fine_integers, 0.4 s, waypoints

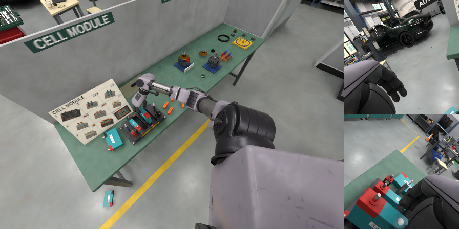R 468 -504 972, 3 -4 -100, 53 85 -2, 21, tips 16 30 124, 22 66 125, 5 66 125, -12 43 55, -28 40 51. L 228 276 985, 30 -14 -95, -95 -10 -29, 42, tips 15 -18 124, 23 -75 125, 5 -75 125, -13 -76 122, -34 -76 109. Base. Camera 173 -66 1715, 10 -51 -86, -98 -19 0
46801,-50434,97154,8575,29802,-514,2125,1587,3000,12377,2222,6647,12488,500,6603,12505,-1180,4305,5529,-2767,3981,5078,22823,27605,98454,-22030,20358,-4790,4171,1521,-1831,12391,2302,-7506,12518,500,-7497,12535,-1335,-7575,12173,-3411,-7585,10934,0,0,0

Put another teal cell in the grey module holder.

46784,-50413,95035,8544,29687,-571,656,1786,5599,11377,2135,5181,12067,500,5348,11947,-1158,4224,5588,-2746,3989,5072,22884,27519,98455,-22032,20357,-4807,4199,1528,-1808,12394,2280,-7473,12513,500,-7427,12499,-1342,-7561,12172,-3428,-7565,10935,18,16,1
